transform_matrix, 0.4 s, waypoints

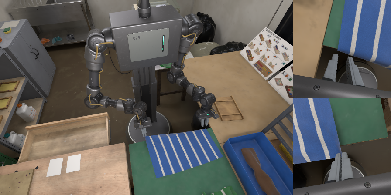R 377 -105 879, 39 0 -92, 1 -100 0, 2. L 402 321 880, 29 0 -96, 0 -100 0, 20. Base. Camera 858 -161 1864, -62 11 -77, 22 97 -4
right matrix: 0.922 0.008 0.387 0.377 0.009 -1.000 -0.001 -0.105 0.387 0.004 -0.922 0.879; gripper: 0.002
left matrix: 0.956 0.003 0.295 0.402 0.002 -1.000 0.003 0.321 0.295 -0.003 -0.956 0.880; gripper: 0.020
base: 0.000 0.000 0.000

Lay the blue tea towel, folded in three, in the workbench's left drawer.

right matrix: 0.922 0.007 0.386 0.377 0.008 -1.000 -0.001 -0.105 0.386 0.004 -0.922 0.879; gripper: 0.000
left matrix: 0.948 -0.014 0.319 0.402 -0.014 -1.000 -0.002 0.323 0.319 -0.003 -0.948 0.898; gripper: 0.028
